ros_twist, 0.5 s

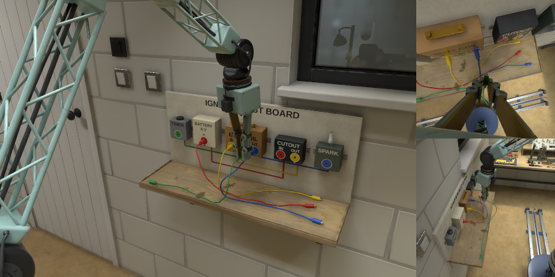R 764 -212 206, 8 -5 -100, -37 -93 2, 13. Camera -186 -646 706, 79 47 -39, 50 -86 -3

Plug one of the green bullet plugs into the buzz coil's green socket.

twist: {linear: {x: 0.112, y: 0.085, z: -0.043}, angular: {x: 0.01, y: 0.00, z: 0.66}}
gripper: {position: 0.000}
